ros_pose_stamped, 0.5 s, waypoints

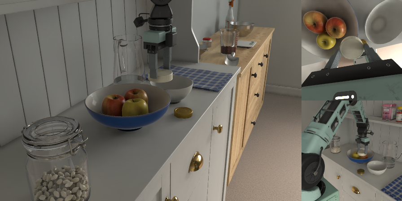R 758 114 153, 0 1 -100, -5 -100 -1, 72. Camera 383 913 434, 42 -82 -39, -89 -45 -2
pose: {position: {x: 0.7584, y: 0.1138, z: 0.1527}, orientation: {x: -1.000, y: 0.026, z: -0.001, w: 0.003}}
gripper: {position: 0.0718}

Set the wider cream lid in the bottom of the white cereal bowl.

pose: {position: {x: 0.7770, y: -0.0137, z: 0.1179}, orientation: {x: -0.999, y: 0.033, z: -0.002, w: 0.000}}
gripper: {position: 0.0680}
